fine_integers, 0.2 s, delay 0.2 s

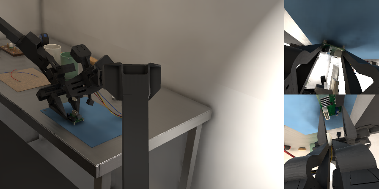R 322 80 87, 1 80 -60, -100 -2 -5, 5. L 309 72 17, -2 -76 -66, 100 -1 -1, 39. Camera -224 -704 520, 68 61 -41, 70 -71 9
32216,7958,8695,-16943,16211,7944,494,30855,7181,1715,17257,17092,-7962,3881

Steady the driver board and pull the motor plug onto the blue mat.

32208,7958,11424,-16688,15799,7969,17,30877,7180,1727,17254,17098,-7967,3390
